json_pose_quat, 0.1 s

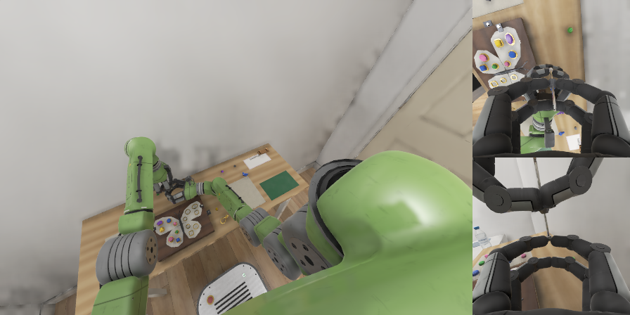R 587 71 112, 40 92 0, 91 -40 -14, 3, tips 18 -12 132, 18 7 131, -18 6 130, -18 -6 130. L 579 46 171, 4 -4 -100, 96 -28 5, 8, tips 18 13 131, 18 -11 130, -18 -5 130, -18 6 129. Base. Camera 101 -39 802, 56 -32 -76, -50 -87 0
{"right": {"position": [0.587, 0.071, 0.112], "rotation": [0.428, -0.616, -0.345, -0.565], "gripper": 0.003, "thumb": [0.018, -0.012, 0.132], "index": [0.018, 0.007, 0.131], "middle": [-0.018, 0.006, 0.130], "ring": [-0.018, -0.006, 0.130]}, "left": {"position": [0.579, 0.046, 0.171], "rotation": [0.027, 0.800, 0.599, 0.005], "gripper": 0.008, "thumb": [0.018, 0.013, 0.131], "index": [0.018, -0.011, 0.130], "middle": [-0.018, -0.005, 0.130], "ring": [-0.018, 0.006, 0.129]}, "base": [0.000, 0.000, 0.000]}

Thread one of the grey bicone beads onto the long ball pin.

{"right": {"gripper": 0.000, "thumb": [0.018, -0.004, 0.127], "index": [0.018, -0.007, 0.121], "middle": [-0.018, -0.005, 0.123], "ring": [-0.018, 0.006, 0.123]}, "left": {"position": [0.579, 0.047, 0.162], "rotation": [0.028, 0.800, 0.599, 0.005], "gripper": 0.000, "thumb": [0.018, 0.006, 0.127], "index": [0.018, 0.002, 0.122], "middle": [-0.018, 0.005, 0.123], "ring": [-0.018, -0.004, 0.123]}}
